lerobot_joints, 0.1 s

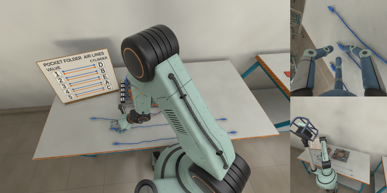R joints -36 46 135 130 45 -8, 240 373 851, -2 70 -71, 2 -71 -70, 32, tips 0 -24 146, 21 12 147, -21 12 147. Torso joints 315. Base. Head -5 60. Camera 35 205 1551, 50 -4 -87, -9 -100 0
{"j1.pos": -36.5, "j2.pos": 45.9, "j3.pos": 134.9, "j4.pos": 130.2, "j5.pos": 45.4, "j6.pos": -7.6, "grip.pos": 23, "thumb_x.pos": 0.0, "thumb_y.pos": -24.2, "thumb_z.pos": 146.4, "index_x.pos": 20.9, "index_y.pos": 11.9, "index_z.pos": 146.8, "middle_x.pos": -20.9, "middle_y.pos": 11.9, "middle_z.pos": 146.8, "t1.pos": 315.3, "forward.pos": 0.0, "left.pos": 0.0, "turn_left.pos": 0.0, "pan.pos": -5.0, "tilt.pos": 59.9}

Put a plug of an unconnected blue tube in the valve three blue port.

{"j1.pos": -36.9, "j2.pos": 47.3, "j3.pos": 134.4, "j4.pos": 131.5, "j5.pos": 46.2, "j6.pos": -8.6, "grip.pos": 23, "thumb_x.pos": 0.0, "thumb_y.pos": -24.9, "thumb_z.pos": 146.5, "index_x.pos": 21.5, "index_y.pos": 12.2, "index_z.pos": 146.8, "middle_x.pos": -21.7, "middle_y.pos": 12.3, "middle_z.pos": 146.3, "t1.pos": 315.4, "forward.pos": 0.0, "left.pos": 0.2, "turn_left.pos": 0.0, "pan.pos": -5.0, "tilt.pos": 59.9}
